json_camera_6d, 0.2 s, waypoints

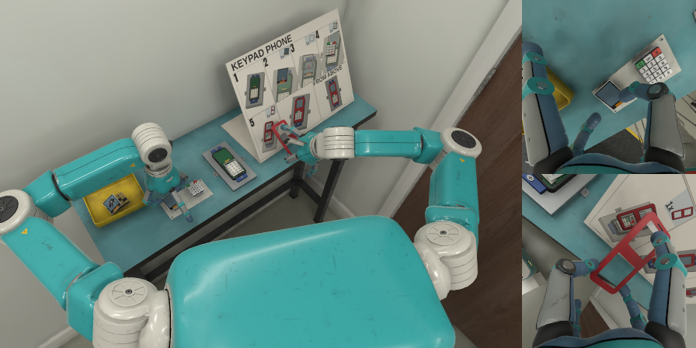R 99 -64 1012, -35 2 94, 80 -52 31, 42, tips 0 -27 122, 75 0 121, 0 28 123, -75 0 121. L -241 59 948, -4 58 82, 74 -53 41, 37, tips 0 25 111, 96 0 109, 0 -25 112, -96 0 109. Base. Camera 855, 4 -58 -82
{"right": {"position": [0.099, -0.064, 1.012], "rotation": [-0.489, -0.857, -0.164, 0.799, -0.515, 0.309], "gripper": 0.042, "thumb": [0.000, -0.027, 0.122], "index": [0.075, 0.000, 0.121], "middle": [0.000, 0.028, 0.123], "ring": [-0.075, 0.000, 0.121]}, "left": {"position": [-0.241, 0.059, 0.948], "rotation": [-0.672, -0.622, 0.403, 0.740, -0.532, 0.412], "gripper": 0.037, "thumb": [0.000, 0.025, 0.111], "index": [0.096, 0.000, 0.109], "middle": [0.000, -0.025, 0.112], "ring": [-0.096, 0.000, 0.109]}, "base": [0.000, 0.000, 0.000]}

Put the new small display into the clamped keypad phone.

{"right": {"position": [0.099, -0.063, 1.012], "rotation": [-0.489, -0.857, -0.165, 0.799, -0.515, 0.309], "gripper": 0.027, "thumb": [0.000, -0.011, 0.115], "index": [0.075, 0.000, 0.122], "middle": [0.000, 0.003, 0.112], "ring": [-0.075, 0.000, 0.122]}, "left": {"position": [-0.237, 0.059, 0.948], "rotation": [-0.672, -0.621, 0.404, 0.740, -0.533, 0.411], "gripper": 0.037, "thumb": [0.000, 0.025, 0.111], "index": [0.096, 0.000, 0.108], "middle": [0.000, -0.025, 0.111], "ring": [-0.096, 0.000, 0.109]}, "base": [0.000, 0.000, 0.000]}
